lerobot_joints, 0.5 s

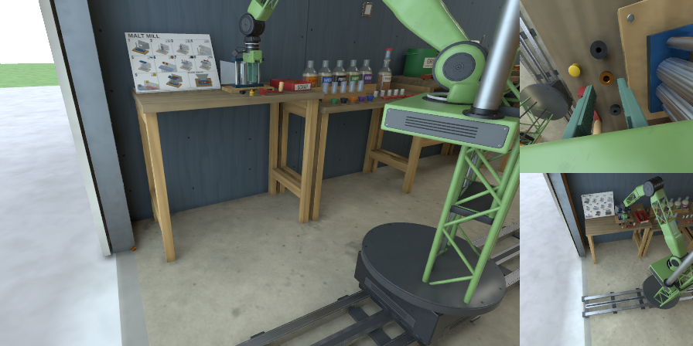R joints -9 43 99 0 37 -64, 874 122 854, 0 0 -100, 95 -31 0, 37. Torso joints 583. Base. Camera -192 1126 1018, 65 -65 -40, -70 -71 1
{"j1.pos": -8.5, "j2.pos": 43.3, "j3.pos": 99.3, "j4.pos": 0.0, "j5.pos": 37.4, "j6.pos": -63.5, "grip.pos": 35, "t1.pos": 582.5, "forward.pos": 0.0, "left.pos": 0.0, "turn_left.pos": 0.0}

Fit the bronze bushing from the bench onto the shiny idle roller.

{"j1.pos": -8.5, "j2.pos": 43.7, "j3.pos": 99.5, "j4.pos": 0.1, "j5.pos": 36.9, "j6.pos": -63.6, "grip.pos": 35, "t1.pos": 582.5, "forward.pos": 0.1, "left.pos": 0.1, "turn_left.pos": 0.0}
